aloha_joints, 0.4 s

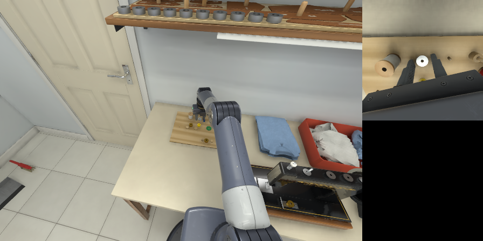R joints -15 80 30 0 64 -2, 718 179 22, 10 2 -100, 30 -96 1, 38. Torso joints 542. Base. Camera 19 170 766, 65 13 -75, 20 -98 0
[-0.267, 1.399, 0.523, -0.005, 1.121, -0.032, 0.34, 0.542, 0.000, 0.000, 0.000]

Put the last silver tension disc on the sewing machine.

[-0.268, 1.400, 0.520, -0.006, 1.124, -0.030, 0.18, 0.542, 0.000, 0.000, 0.000]
